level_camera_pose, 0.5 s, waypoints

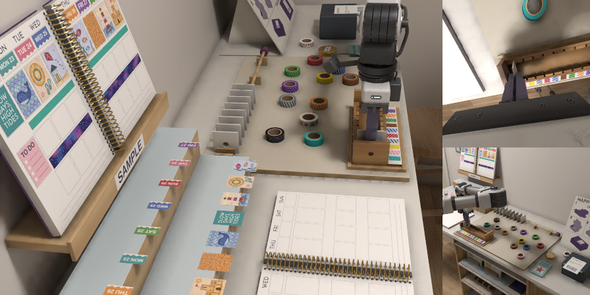R 249 570 918, 0 100 0, 21 0 98, 2. Camera 647, -4 53 84, 100 8 0
R562642479500600500521500598002

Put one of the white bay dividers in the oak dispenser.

R562643479500600500521500598012
